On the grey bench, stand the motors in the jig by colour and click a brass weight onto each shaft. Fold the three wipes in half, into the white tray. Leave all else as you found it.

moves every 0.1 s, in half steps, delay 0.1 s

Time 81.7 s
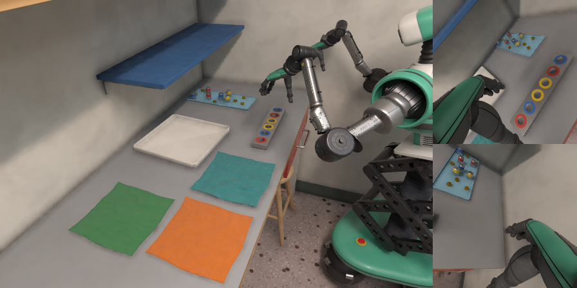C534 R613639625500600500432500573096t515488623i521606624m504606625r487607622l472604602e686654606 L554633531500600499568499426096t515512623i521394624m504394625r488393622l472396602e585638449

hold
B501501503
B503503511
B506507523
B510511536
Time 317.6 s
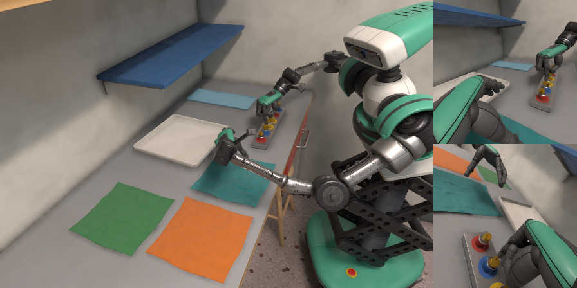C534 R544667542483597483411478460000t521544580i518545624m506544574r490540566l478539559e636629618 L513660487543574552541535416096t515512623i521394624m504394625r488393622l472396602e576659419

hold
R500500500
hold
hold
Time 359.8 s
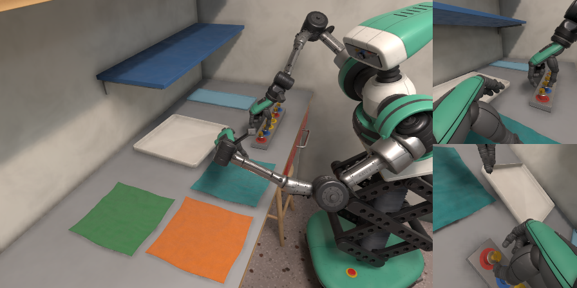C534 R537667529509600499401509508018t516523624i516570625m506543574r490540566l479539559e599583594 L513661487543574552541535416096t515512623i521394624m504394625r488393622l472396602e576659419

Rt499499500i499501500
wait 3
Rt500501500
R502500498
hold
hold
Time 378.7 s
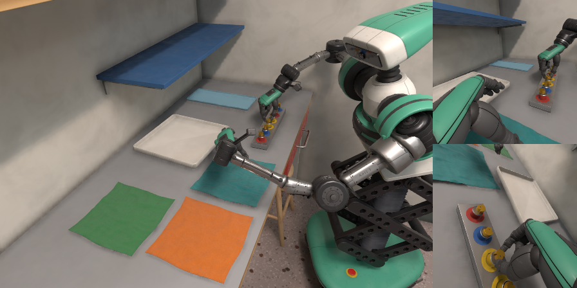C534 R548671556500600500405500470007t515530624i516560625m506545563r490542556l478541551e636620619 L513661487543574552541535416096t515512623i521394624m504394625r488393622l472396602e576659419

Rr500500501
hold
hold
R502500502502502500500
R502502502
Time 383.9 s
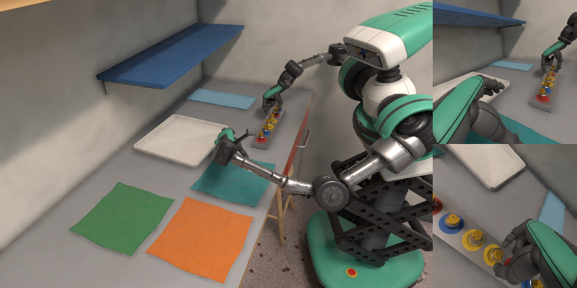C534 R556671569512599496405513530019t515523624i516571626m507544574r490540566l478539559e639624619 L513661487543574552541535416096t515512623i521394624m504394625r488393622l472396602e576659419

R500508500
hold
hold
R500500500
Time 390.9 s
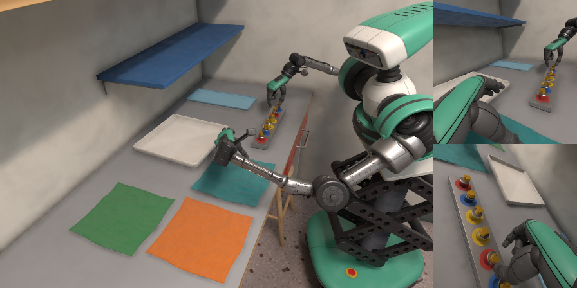C534 R562668584500600500405500470019t515523624i515572625m506543574r490540566l479539560e660649610 L513661487543574552541535416096t515512623i521394624m504394625r488393622l472396602e576659419

R504520502
R502518500
R502514500
R500512500
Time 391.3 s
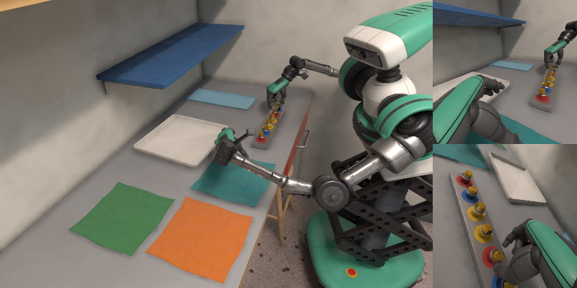C534 R562672584500600500405500470019t515523624i515572625m506543574r490540566l479539560e662651609 L513661487543574552541535416096t515512623i521394624m504394625r488393622l472396602e576659419

R500508500
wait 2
Rt500501500i500498500
Rt500503500i500495500
hold
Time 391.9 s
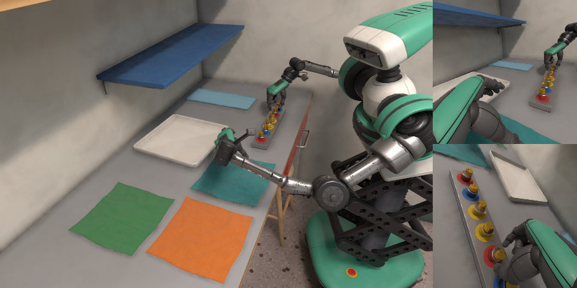C534 R562673584500600500405500470019t515523624i515571625m506543574r490540566l479539560e662651609 L513661487543574552541535416096t515512623i521394624m504394625r488393622l472396602e576659419

Rt500503501i500495500
Rt500503501i500495500
Rt500503500i500495500
Rt500505500i500495500
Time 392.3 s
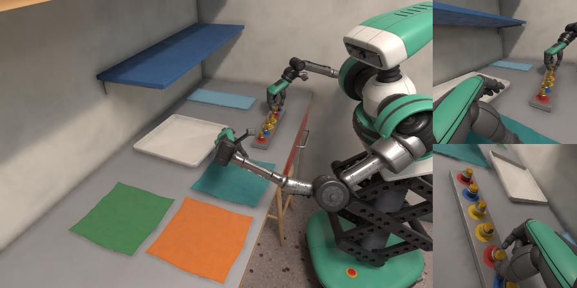C534 R562673584500600500405500470012t515527625i515565625m506543574r490540566l479539560e662651609 L513661487543574552541535416096t515512623i521394624m504394625r488393622l472396602e576659419

Rt500505500i500495500
Rt500504500i500495500
Rt500501499i500498499
Rt500506498i501493498m500500499r500500499l500500499
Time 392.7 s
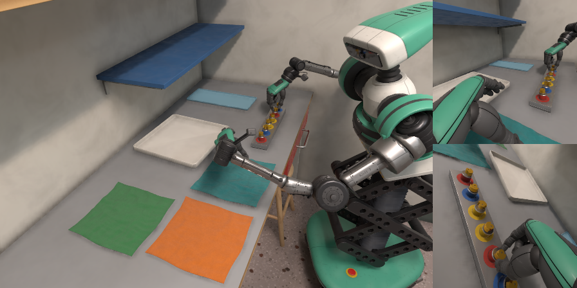C534 R562673584500600500405500470007t515530625i515562626m506543574r490540566l479539560e662651609 L513661487543574552541535416096t515512623i521394624m504394625r488393622l472396602e576659419

Rt501512496i502488496m500500497r500500497l500500497
Rt501515495i502486495l501500497
Rm500500497r500500497
Rt501514496m500500497r500500497l501501497
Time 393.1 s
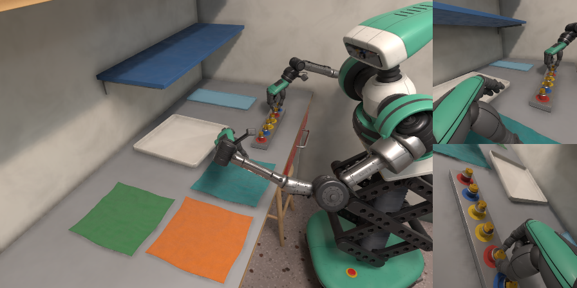C534 R562673584500600500405500470005t515531624i516560625m506544571r490540563l479539557e662651608 L513661487543574552541535416096t515512623i521394624m504394625r488393622l472396602e576659419

Rm500500497
Rm500500497r500500497
Rm500500497r500500497l500500498
hold
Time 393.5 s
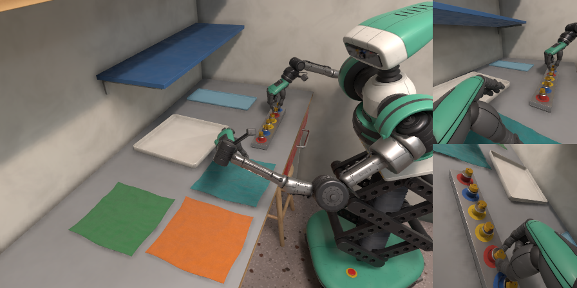C534 R562673584500600500405500470005t515531624i516560625m506544568r490540560l479540554e662651608 L513661487543574552541535416096t515512623i521394624m504394625r488393622l472396602e576659419

R502498498m500500497r500501498l500500498
R502496498498502500500
R502494500m500500497r499501499l500501499
R500494500500500500500
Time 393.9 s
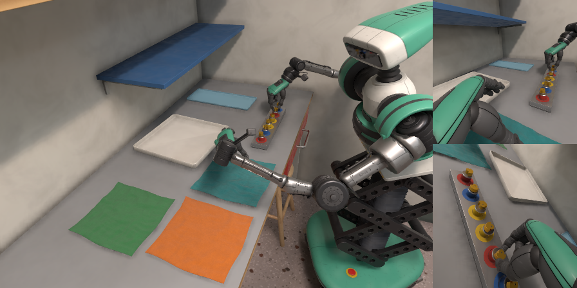C534 R562673584500600499404500471006t515531624i516560625m506544565r491541558l479540552e662651608 L513661487543574552541535416096t515512623i521394624m504394625r488393622l472396602e576659419

Rt502514496m500501498r500501499l500501499
hold
hold
Rr499501499
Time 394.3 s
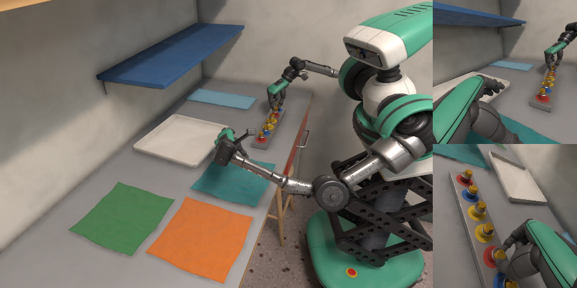C534 R562672584500600500405500470006t515531624i516560625m506545563r490542557l478541551e662651609 L513661487543574552541535416096t515512623i521394624m504394625r488393622l472396602e576659419

hold
R500502500
hold
R502502500
R502500500
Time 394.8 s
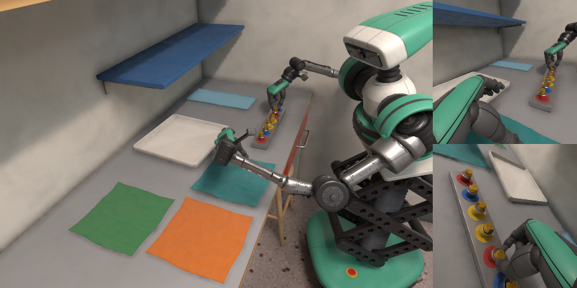C534 R562673584500600500405500470006t515531624i516560625m506545563r490542556l478541551e662651608 L513661487543574552541535416096t515512623i521394624m504394625r488393622l472396602e576659419

hold
R500500500
hold
hold
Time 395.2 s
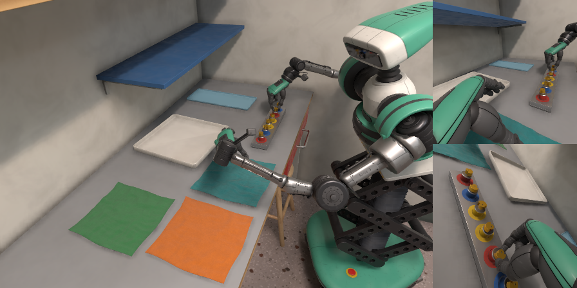C534 R562673584500600500405500470006t515531624i516560625m506545563r490542556l478541551e662651608 L513661487543574552541535416096t515512623i521394624m504394625r488393622l472396602e576659419

hold
Rt500507498i501493498
Rt500499500i500499500
Ri500501500
Rt500499500i500502500
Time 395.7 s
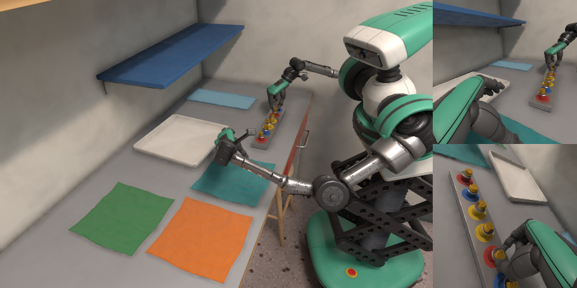C534 R562673584500600500405500470008t515530624i515561626m506545563r490542556l478541551e662651608 L513661487543574552541535416096t515512623i521394624m504394625r488393622l472396602e576659419

Rt500498500i500502500
Rt500497500i499502500
Rt500493500i499508500m500499504r500500503l500500502
Rt500495500i500507500r500499504l500499503
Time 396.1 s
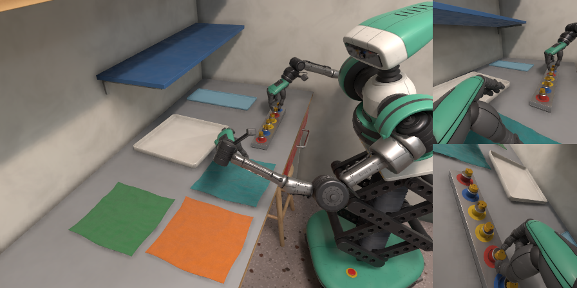C534 R562673584500600500405500470013t515526624i515565626m506545563r490542557l478541551e662651608 L513661487543574552541535416096t515512623i521394624m504394625r488393622l472396602e576659419

Rm500499508r501497505l501498506
R500496500t500499500i500502500m500500505r500499506
R500490500m500500503l500500503
R502482500m500500502r500501503l500500502
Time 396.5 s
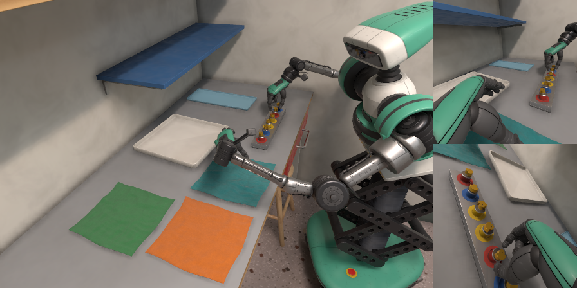C534 R562672584500600500405500470019t515523624i515571626m506544570r490540564l479539557e662651609 L513661487543574552541535416096t515512623i521394624m504394625r488393622l472396602e576659419

R502476502502500500500m500500502r500500502l500500502
R505474510502502500500m500500502
R507476520502506498500m500500502
R514484533500512498500m500500502r500500501
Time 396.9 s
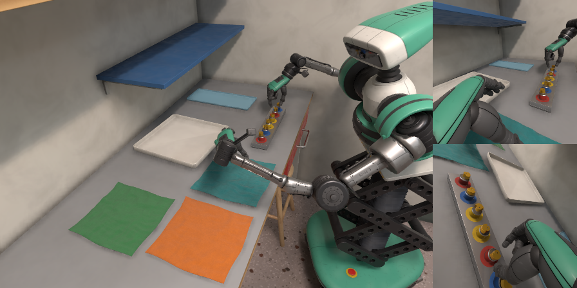C534 R563668586500600501404500472019t515523624i515571626m506543572r490540565l478539559e661651609 L513661487543574552541535416096t515512623i521394624m504394625r488393622l472396602e576659419

R519492545500516500500m500500502
R521500549500518500500
R519504543500516500500
R512506529500512500500
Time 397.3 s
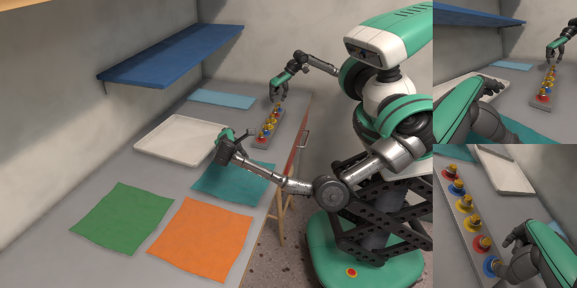C534 R567667595500600500401500483019t515523624i515571626m506543574r490540566l478539559e665654606 L513660487543574552541535416096t515512623i521394624m504394625r488393622l472396602e576659419

R507506518500508500500
R503504508
hold
hold
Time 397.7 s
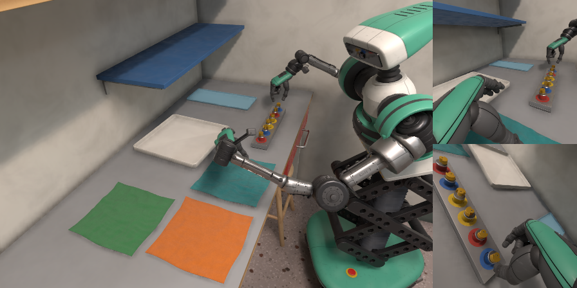C534 R568668597501600500401501487019t515523624i515571626m506543574r490540566l478539559e666655605 L513661487543574552541535416096t515512623i521394624m504394625r488393622l472396602e576659419

hold
R502506500e508496499
R504512500
R504518500500500502500
R502516500
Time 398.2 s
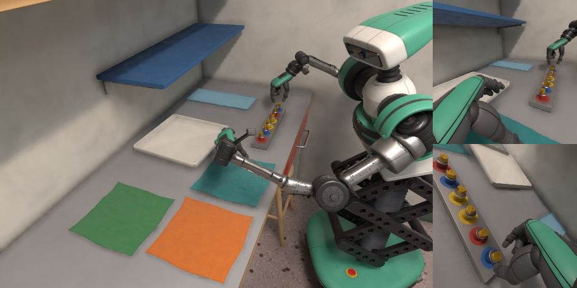C534 R568670597500600500401500487019t515523624i515571626m506543574r490540566l478539559e668655604 L513661487543574552541535416096t515512623i521394624m504394625r488393622l472396602e576659419

R500514500
R500512500
R500508500
R500504500
